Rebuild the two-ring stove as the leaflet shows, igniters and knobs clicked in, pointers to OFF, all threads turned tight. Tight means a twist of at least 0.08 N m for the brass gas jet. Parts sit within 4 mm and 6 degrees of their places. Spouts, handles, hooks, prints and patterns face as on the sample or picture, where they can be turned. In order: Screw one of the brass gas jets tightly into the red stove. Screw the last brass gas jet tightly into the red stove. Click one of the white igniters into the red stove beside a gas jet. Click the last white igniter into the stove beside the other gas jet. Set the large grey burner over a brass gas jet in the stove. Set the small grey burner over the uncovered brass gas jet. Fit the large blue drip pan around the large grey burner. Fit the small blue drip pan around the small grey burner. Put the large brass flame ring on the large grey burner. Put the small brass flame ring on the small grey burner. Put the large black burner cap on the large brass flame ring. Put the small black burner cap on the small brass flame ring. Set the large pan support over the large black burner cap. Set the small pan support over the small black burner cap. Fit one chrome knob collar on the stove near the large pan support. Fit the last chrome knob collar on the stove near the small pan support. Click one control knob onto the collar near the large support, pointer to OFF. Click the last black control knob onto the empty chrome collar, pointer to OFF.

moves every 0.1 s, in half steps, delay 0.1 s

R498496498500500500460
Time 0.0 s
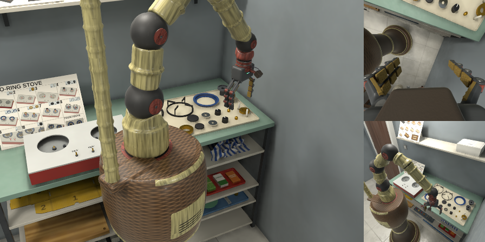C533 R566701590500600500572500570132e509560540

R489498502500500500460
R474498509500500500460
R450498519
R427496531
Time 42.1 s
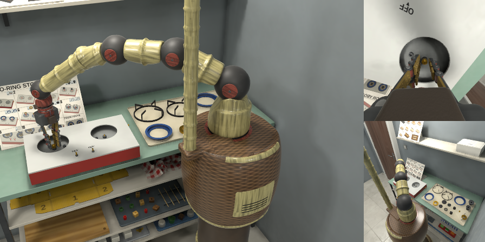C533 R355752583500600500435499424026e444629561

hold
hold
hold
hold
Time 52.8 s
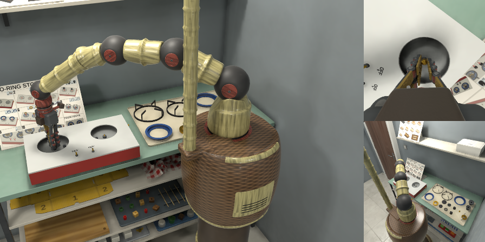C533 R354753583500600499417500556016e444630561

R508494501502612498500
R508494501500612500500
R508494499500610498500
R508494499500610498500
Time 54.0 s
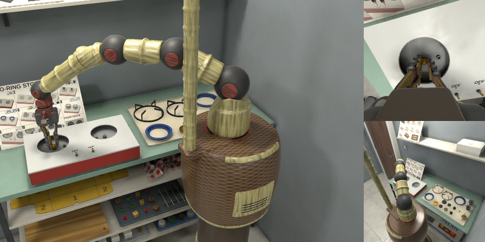C533 R354753584500600500599500514015e444629561

R506494497500602500500
R506494497500586500500
R506494497500568498500
R506494497500550498500
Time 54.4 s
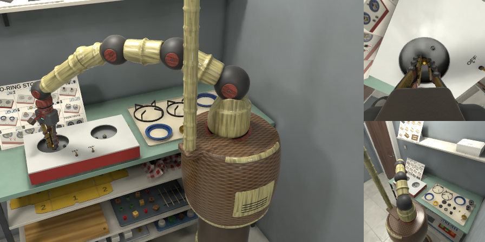C533 R355753584499600500584500446015e444629561

R504494497500540500500
R504494497500536500500
R504494497500534500500
R504494497500534500500
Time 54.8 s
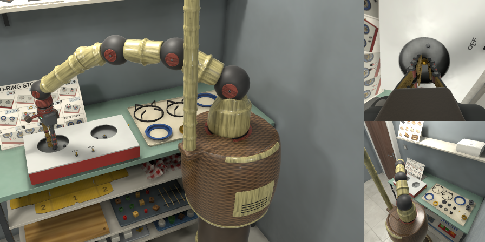C533 R355753584500600500563500422015e444630561

R504494499500534500500
R504494499500536500500
R504494499500530500500
R504494499500522500500
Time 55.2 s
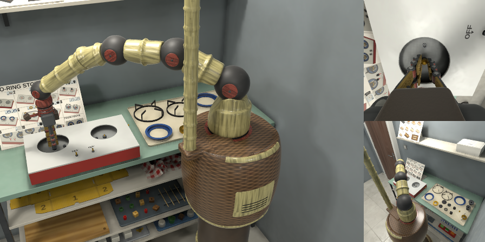C533 R355753583500600500543500410016e444630561

R504494499500516500500
R506494499500512500500
R504496499500500500500
hold
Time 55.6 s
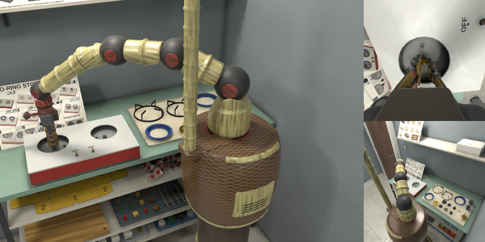C533 R354753583500600500532500405015e444630561

hold
hold
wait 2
R506496499500504500500
R506496499500510500500
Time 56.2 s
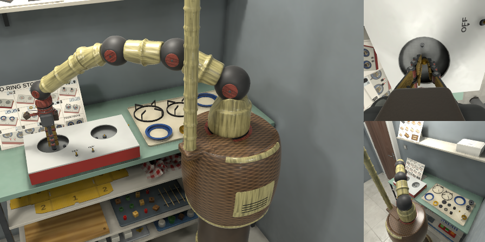C533 R354753583500600500533500406015e444630561

R506496499500516500500
R506496499500516500500
hold
hold
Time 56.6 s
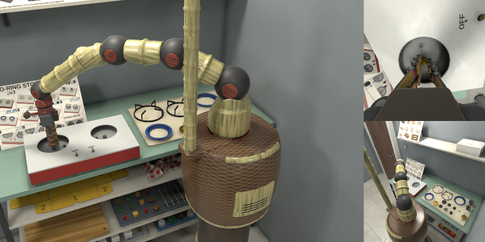C533 R354753583500600500525500403015e444630561

hold
R506496499500502500510
hold
hold
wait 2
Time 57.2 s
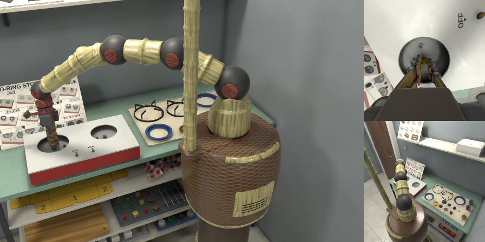C533 R355753583499600499523500403017e444630561

hold
R502494498
hold
hold
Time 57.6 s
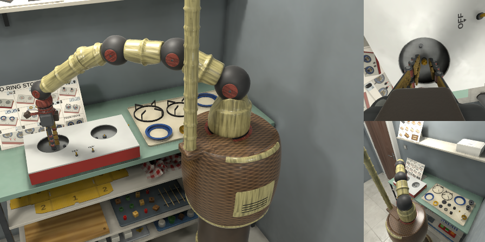C533 R355753583500600499523500403026e444630561

hold
R504478499
R506460499502500500500
R509448503
R521454506
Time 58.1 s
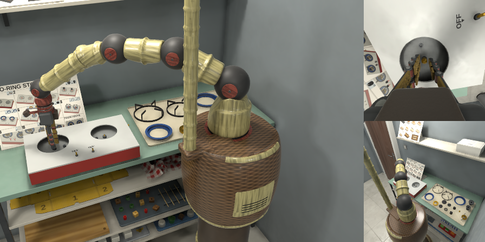C533 R355750584500600500523500403025e444627560

R544462521500498500500
R571472532500496500500
R593482543500492500500
R604486547500490500500
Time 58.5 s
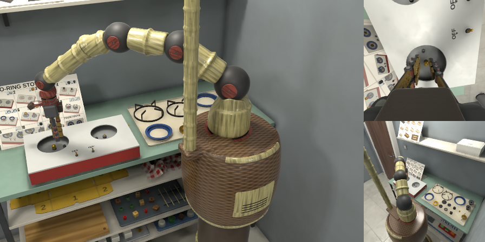C533 R360743586500600500524501403025e449616562

R608490550500484498500
R608494550500480498500
R608498550500476498500
R608498548500472498500
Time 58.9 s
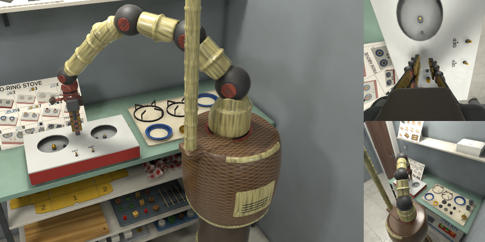C533 R383741597499600500534500406026e459603568

R608496550500470498500
R608496550500470498500
R608496550502470500500
R606498551502470500500
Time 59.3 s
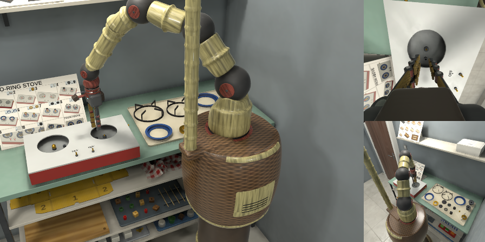C533 R405742607500600500552500415025e469594575

R608498550500470498500
R608498550500472498500
R608496550500472498500
R606496551502470500500
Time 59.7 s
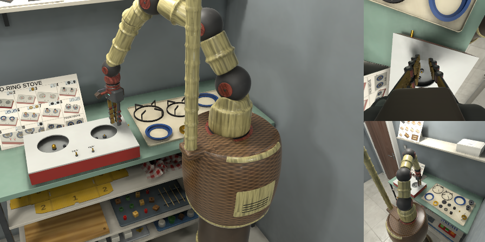C533 R426742618499600500569500427025e479589582

R606496551502470500500
R608498550502470498500
R608498550500470498500
R606498551500470498500
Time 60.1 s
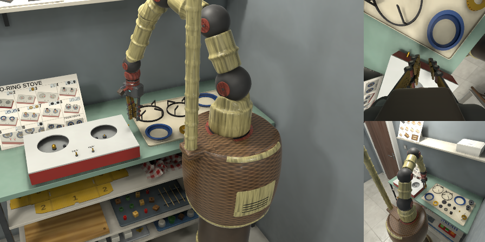C533 R448742628499600500582501443025e490585589

R606496551500470500500
R606498551502470500500
R608498548502470498500
R606496551502470498500
